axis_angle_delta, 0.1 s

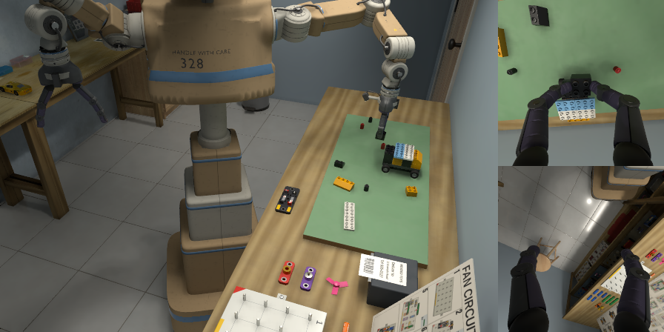R 405 -369 404, 0 0 -100, 0 100 0, 126, tips 0 -74 146, 0 74 147. L 158 587 143, 0 -1 -100, -84 55 -1, 25, tips 0 21 145, 0 -20 146. Base. Camera 1369 -84 892, -81 13 -57, 16 99 0

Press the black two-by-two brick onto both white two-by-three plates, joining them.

right position: 0.0 0.0 0.0; rotation: 0.58 -0.81 -0.02 0.1
left position: 4.0 4.3 0.0; rotation: 0.21 -0.11 0.97 2.6; gripper: 1.0; thumb: 0.0 -2.8 -1.4; index: 0.0 4.2 -2.5
base: 0.0 0.0 0.0
